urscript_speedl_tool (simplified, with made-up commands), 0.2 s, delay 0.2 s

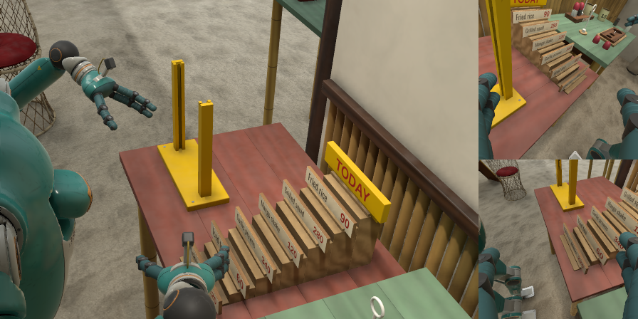R -64 747 721, -11 46 88, 99 1 12, 126, tips 0 -75 146, 12 74 147, -12 74 147. L -226 746 1182, 75 41 -51, -46 -23 -86, 126, tips 0 75 145, 12 -74 147, -12 -74 147. Base. Camera 1022, 3 59 81, 100 -5 0

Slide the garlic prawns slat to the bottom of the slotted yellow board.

right: speedl(in_tool([0.000, 0.000, 0.000, 0.00, 0.00, 0.00]), a=5)
right: rq_move(0)
right: set_thumb([0.000, 0.000, 0.000])
right: set_index([0.000, 0.000, 0.000])
right: set_middle([0.000, 0.000, 0.000])
left: speedl(in_tool([0.044, -0.003, 0.024, 0.00, -0.14, 0.14]), a=5)
left: rq_move(1)
left: set_thumb([0.000, -0.025, 0.000])
left: set_index([0.000, 0.025, 0.000])
left: set_middle([0.000, 0.025, 0.000])
set_base([0.000, 0.000, 0.00])
